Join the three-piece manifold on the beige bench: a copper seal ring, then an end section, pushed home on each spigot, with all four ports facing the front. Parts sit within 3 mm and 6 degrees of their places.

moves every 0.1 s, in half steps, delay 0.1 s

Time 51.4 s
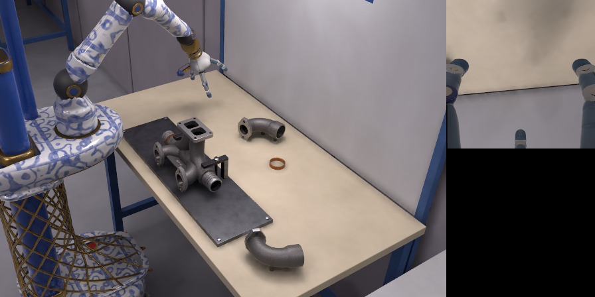C536 R490769740535589528496471596142t500418647i571541647m429541647e427663674

hold
hold
R498502499
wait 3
B500498500
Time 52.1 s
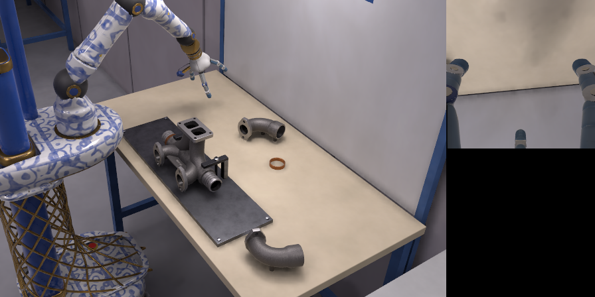C536 R490769740535589528496471596142t500418647i571541647m429541647e427663675

B501491500
B501481500
B502471500
B502463500
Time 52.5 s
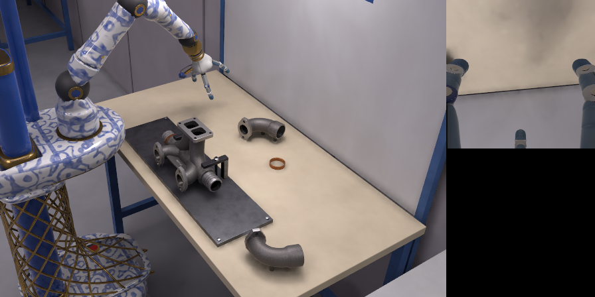C536 R495769734535589528496471596142t500418647i571541647m429541647e431663669

B502455500
B502448499
B503443499
B503440500
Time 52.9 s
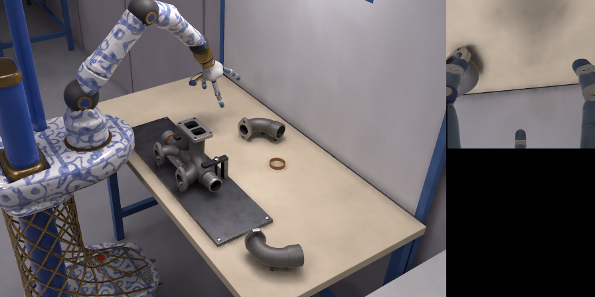C536 R505769719535589528496471596142t500418647i571541647m429541647e440663656

B503439500
B503439499
B503442499
B503446500
